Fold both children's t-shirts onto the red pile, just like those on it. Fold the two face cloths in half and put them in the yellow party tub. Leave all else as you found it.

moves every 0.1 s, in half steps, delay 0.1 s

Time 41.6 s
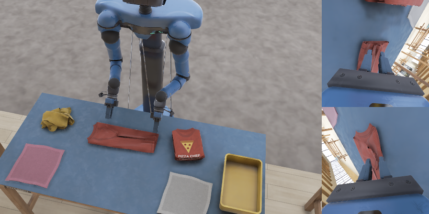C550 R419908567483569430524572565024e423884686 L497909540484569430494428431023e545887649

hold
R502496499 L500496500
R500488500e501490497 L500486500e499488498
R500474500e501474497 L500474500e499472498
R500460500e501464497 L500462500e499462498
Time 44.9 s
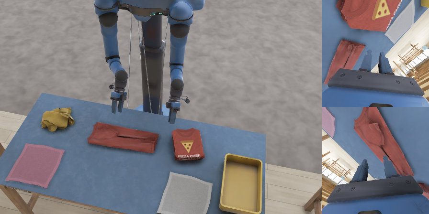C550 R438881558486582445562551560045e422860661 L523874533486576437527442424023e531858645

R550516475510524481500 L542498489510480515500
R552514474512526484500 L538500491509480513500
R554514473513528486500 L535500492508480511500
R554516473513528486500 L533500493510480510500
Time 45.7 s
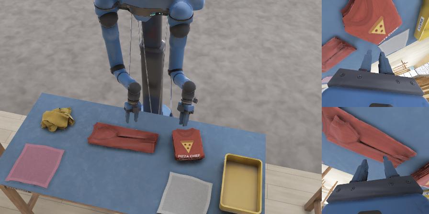C550 R461889545489594467591523534045e434859633 L539874529488582445560462430023e529860632

R554524473514526488500 L522498495508482511500
R552524474513526486500 L522500495510480510500
R550526475513528486500 L522500495509480509500
R548530476513528486500 L520500496508480510500
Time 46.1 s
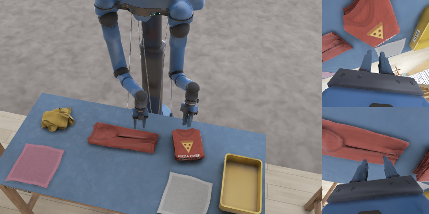C550 R473894539493598479598511515045e441855620 L544874528489585449573472438023e531861626

R545538478514528488500 L520498496510478510500
R541544480514528492500 L522498495513476511500
R538548482515526494500 L520500496513476511500
R534552484513524495500 L519500497510476510500
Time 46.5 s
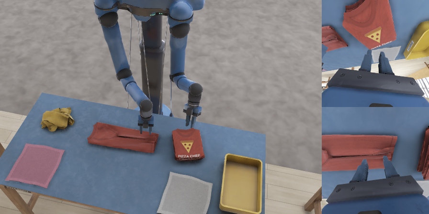C550 R483903534497600491600502494045e447849610 L549874527490588454585483449023e533861620

R523544488509520495500 L514500497509480509500
R515530494507514496500 L508498498507486505500
R507516496
hold
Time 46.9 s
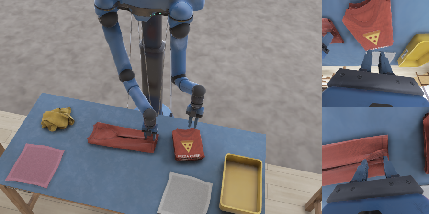C550 R489913531499600500598501478045e452843601 L552874526491591459592492462023e534860616

R501500502499500498500 L501500502500500500500
L500500500
R500500500
R499510498
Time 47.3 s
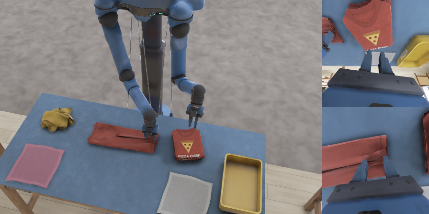C550 R490913531500600500598500478045e452842601 L552874526491591459592493463023e534860615

R500524500
R502530499
R502530499
R500522500
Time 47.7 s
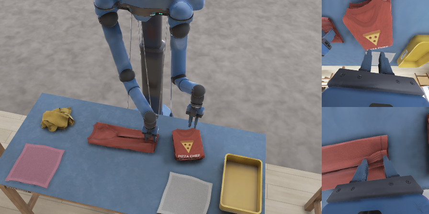C550 R490918531500600500598500478045e453841600 L552874526491591459592493463023e534860615

R498512501
R498508501
R499510503
L500500500
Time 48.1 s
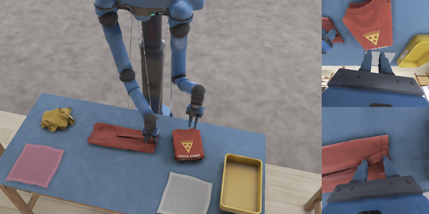C550 R490920531500600500598500478045e453840599 L552874526491591459592492463023e534860615

R498508501
hold
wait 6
R499506503500502500492
hold
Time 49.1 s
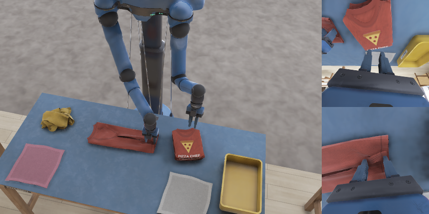C550 R490920531501600500598500478045e453840599 L552874526491591459592492463023e534860616

R498508501
hold
hold
R499508503500500500492
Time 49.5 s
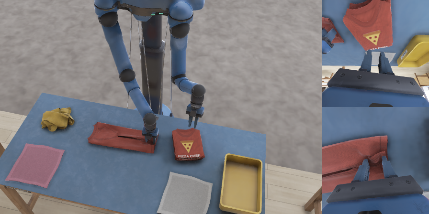C550 R490920531501600500597499477037e453840599 L552874526491591459592492463023e534860615

hold
R499506503501498502492
hold
R499508503500500500492
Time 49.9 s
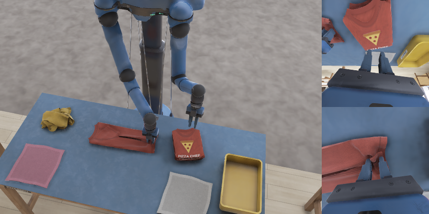C550 R490920531500600500597499478023e453840599 L552874526491591459592492463023e534860615

hold
R497508504500500500493
hold
R498508501501500502497
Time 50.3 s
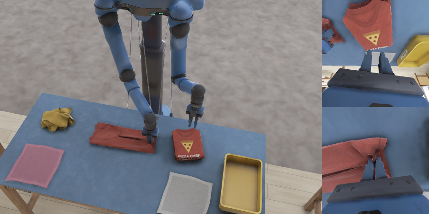C550 R490920531501600499597499478009e453841599 L552874526491591459592492463023e534860615

hold
R499508503500500500497
hold
hold
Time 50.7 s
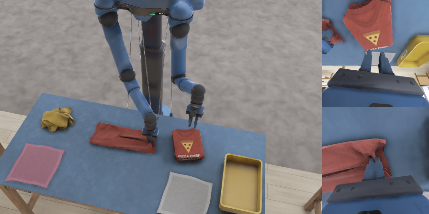C550 R490920531500600499597499477004e453840599 L552874526491591459592492463023e534860616

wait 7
R497510504
hold
R497508504
hold
hold
R496488502502500499500
R490472503502498495500
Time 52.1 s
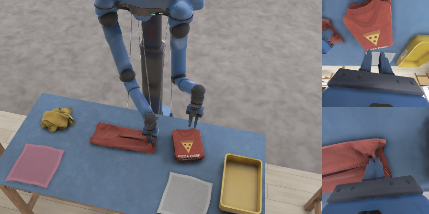C550 R490920531501600499597499477004e453841599 L552874526491591459592492463023e534860616

R486456503500498491500
R481444503497500490500
R476438506494500489500
R472440506492500490500
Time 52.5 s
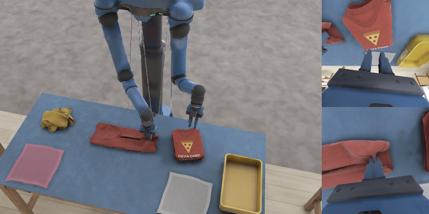C550 R487911531506600498597493478004e448845604 L552874526491591459592493462023e534860615

R467442507492500489500
R463446507492500489500
R458454507492500489500
R455462509492500486500
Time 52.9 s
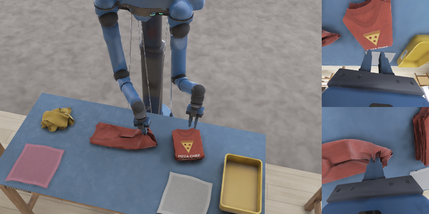C550 R480898533515599492596484479004e442851611 L552874526491591459592493462023e534860615

R453466510492500486500
R448470510493500488500
R444474510493500488500
R442476511491500487500
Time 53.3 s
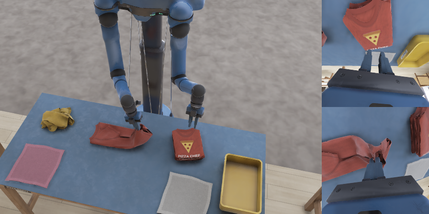C550 R469890535525596486594473480004e435855617 L552874526491591459592493462023e534860615

R441480514492500489500
R443486513494500489500
R455492509495500491500
R470496507497500495500
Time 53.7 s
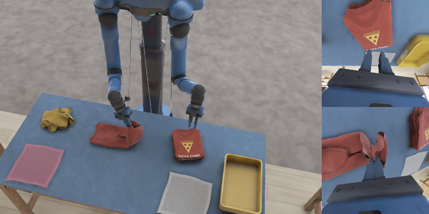C550 R456886537534592480591463482004e429857624 L552874526491591459592493462023e534860615

R486498503498500496500
hold
hold
hold
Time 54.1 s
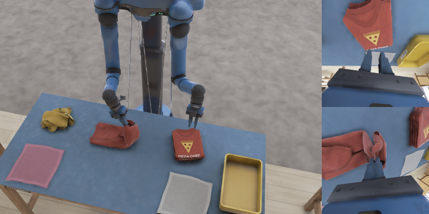C550 R452885538537591479590460483004e427858626 L552874526491591459592493463023e534860615

hold
hold
R502500499
hold
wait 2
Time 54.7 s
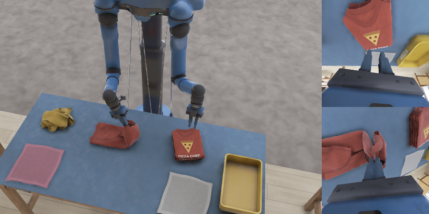C550 R452886538536591479590460483004e427858626 L552874526491591459592493463023e534860615

hold
R481500506500500496500
R458502511500500491500
R441504514500500487500
R433508514500498484500
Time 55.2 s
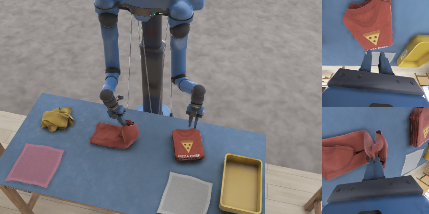C550 R448886539539589479589457483004e426858628 L553874526491591459592493462023e534860615

R431514515499498482500
R434516513499500482500
R439520513500500484500
R441524514500498484500
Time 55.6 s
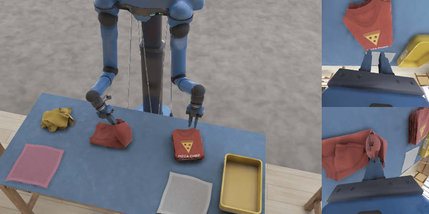C550 R433888542551583479582445484004e421859630 L552874526491591459592493462023e534860615

R443532513502496483500
R444542510503496485500
R448550510503498485500
R455554509503498485500
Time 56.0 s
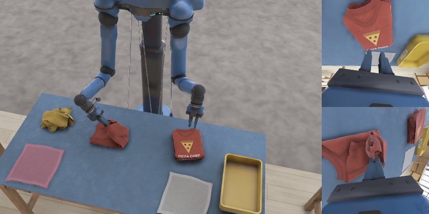C550 R420896545562576481575435485004e417858628 L552874526491591459592493463023e534860616

R464554509502498487500
R472550506500500488500
R480540504500500491500
R489528504500500496500
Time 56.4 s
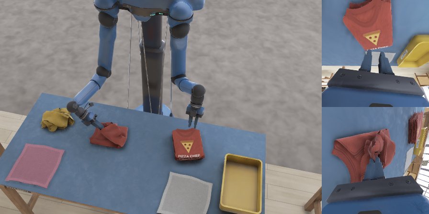C550 R412908546571569483567427485004e411856624 L552874526491591459592493463023e534860615

R494514501
R498504501500500500500
hold
hold
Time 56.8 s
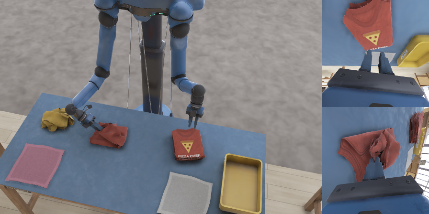C550 R410912547572567483565426485004e409855623 L552874526491591459592493463023e534860615

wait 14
R500500500500500500525
hold
hold
hold
hold
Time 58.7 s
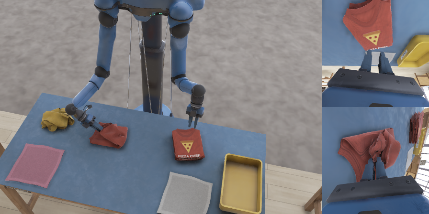C550 R410912547572567483565426485018e409855623 L552874526491591459592493463023e534860615

R500500500500500500497
R500500500500500500490
R501500502500500500490
R501498502500500500490
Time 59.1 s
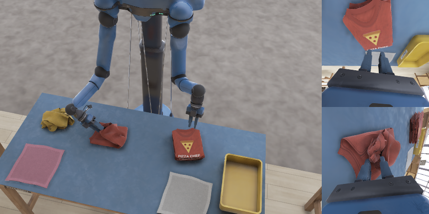C550 R410912547572567483565426485028e409855623 L552874526491591459592493463023e534860615

R500498500500500500508
hold
R500500500500500500497
R500500500500500500490
R500500500500500500490
R500500500500500500490
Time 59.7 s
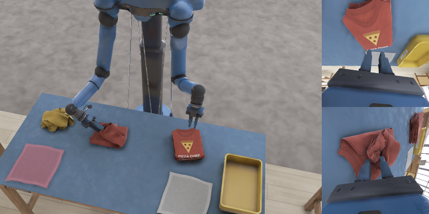C550 R410912547572567483565426485029e409855623 L552874526491591459592493463023e534860615

hold
R500500500500500500509
hold
hold
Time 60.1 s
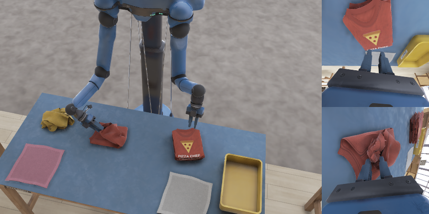C550 R410912547572567483565426485028e409855623 L552874526491591459592493463023e534860615

R493496504
R482492505501498497500
R472492506
R465494508500500500500
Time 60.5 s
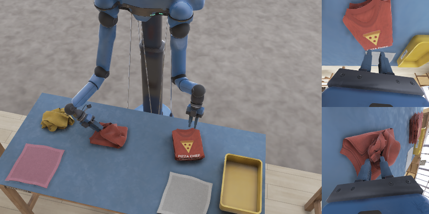C550 R408911547573567484565425485028e408855622 L552874526491591459592493463023e534860615

R462494509
R464494509501500502500
R467488507502500504500
R472480506500500504500
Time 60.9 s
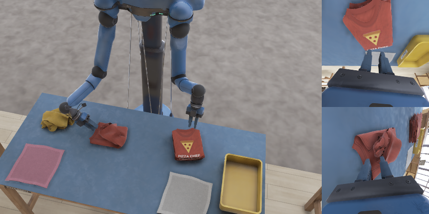C550 R400910549573567484565426485028e405854621 L552874526491591459592493463023e534860615

R480478504500500504500
R489482504
R492490502501500502500
hold
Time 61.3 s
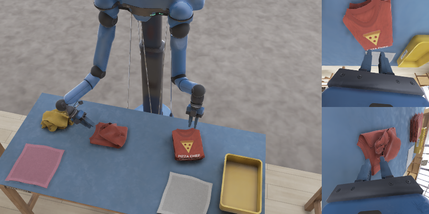C550 R395906550571569484567427484028e403853621 L552874526491591459592493463023e534860615

R500498500
hold
hold
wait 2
R511492503502500508528
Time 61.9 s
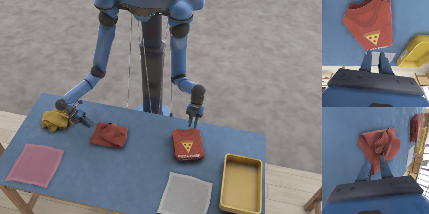C550 R395905550570569484567428484028e403853621 L552874526491591459592493463023e534860615

R522484506502502517500
R533478510505504525500
R539476513506504528500
R543480513507504530500
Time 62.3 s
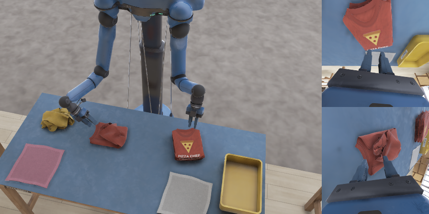C550 R399902551561577485575437482052e409856626 L552874526491591459592492463023e534860615

R545484512507504530500
R545490512506504528500
R547496511506504528500
R552500512509506529500
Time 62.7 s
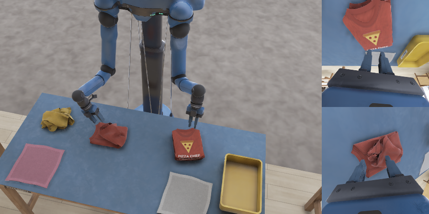C550 R409899554541590488587457476056e418859633 L552874526491591459592492463023e534860616

R559502516511508528500
R559506516513508527500
R555510513513508527500
R546518509511508524500
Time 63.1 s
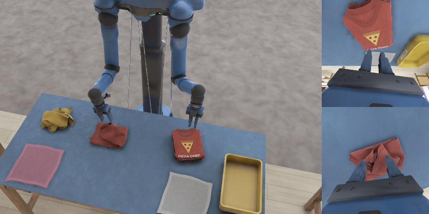C550 R422899557519598494593480469056e424860638 L552874526491591459592492463023e534860615

R533524507509508520500
R521528505506506515500
R513530502503504510500
R505520502
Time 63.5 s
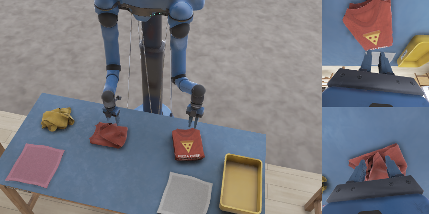C550 R429904559502600500593498462056e426860638 L552874526491591459592493463023e534860615

hold
R500500500500500500500
hold
R500500500
R499510498
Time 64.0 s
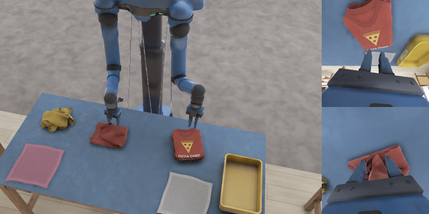C550 R430907559500600500592500461056e427860638 L552874526491591459592493463023e534860616

R499520498
R499522498
R499524498
R498524496
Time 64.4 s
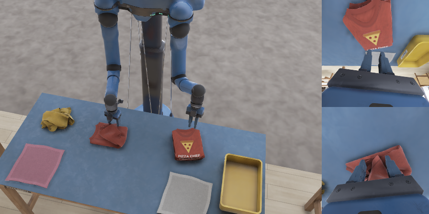C550 R430911559500600500592500462056e427860638 L552874526491591459592493463023e534860616

R498522496498502501500
R499512498
R501504502500500500500
hold
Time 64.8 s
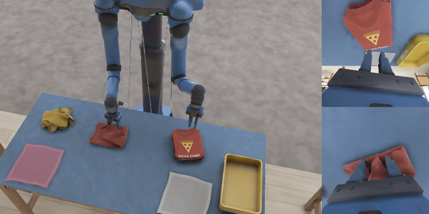C550 R430915558500600500592500461056e427860638 L552874526491591459592493463023e534860615

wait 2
R499498498500500500492
hold
R500500500
hold
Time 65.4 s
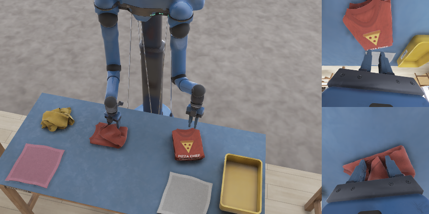C550 R430915558500600500592500461056e427860638 L552874526491591459592493463023e534860615

hold
R500500500500500500492
hold
R500498500500500500492
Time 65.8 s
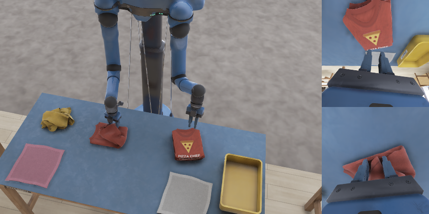C550 R430915558500600500592500461040e427860638 L552874526491591459592493463023e534860615

hold
R500500500500500500492
hold
R500500500500500500492
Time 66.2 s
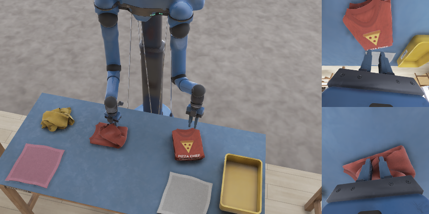C550 R430915558500600500592500461024e427860638 L552874526491591459592493463023e534860615

hold
R500500500500500500493
hold
R501498502500500500497
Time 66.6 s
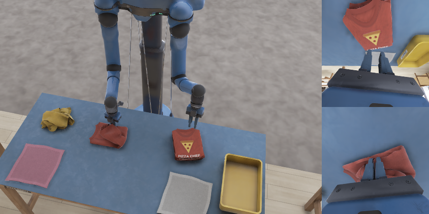C550 R430915558500600500592500461009e427860638 L552874526491591459592493463023e534860615

hold
R500500500
hold
R500500500500500500497
hold
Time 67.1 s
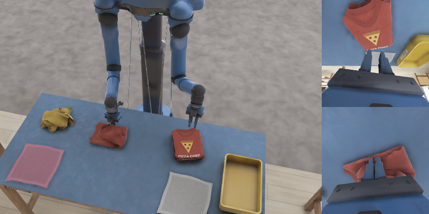C550 R430915558500600500592500461007e427860638 L552874526491591459592493463023e534860615

hold
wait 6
R494490501497494495500
R486480503496488489500
R478476505495484482500
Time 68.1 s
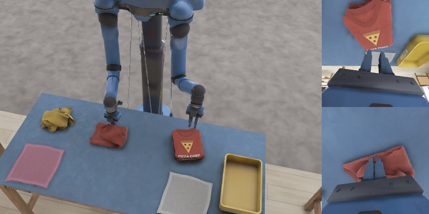C550 R429914558503600499593497464007e426860638 L552874526491591459592493463023e534860616

R475478505495482478500
R472486506493480479500
R469492506488480479500
R469494506488480479500
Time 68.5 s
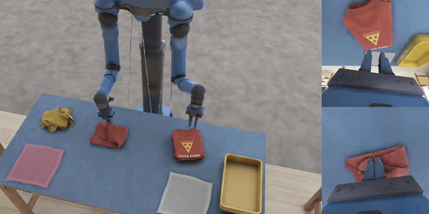C550 R423910560519598495596480478007e425860640 L552874526491591459592493463023e534860616

R469496506489478481500
R467498507489478481500
R467498507488480479500
R469502506488482479500
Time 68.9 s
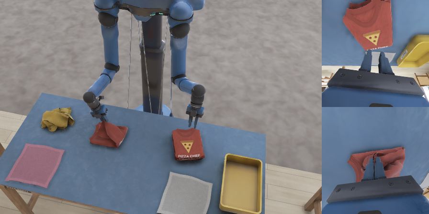C550 R416909561536593491593464496007e423860641 L552874526491591459592493463023e534860616

R471506505488482482500
R473508505486482483500
R477510504487484484500
R481510503491488487500
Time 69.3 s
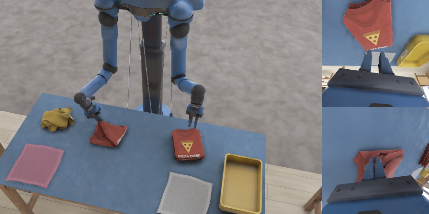C550 R409910562550586488586451513007e420860638 L552874526491591459592493463023e534860615

R488508502492492490500
R494504501
hold
hold
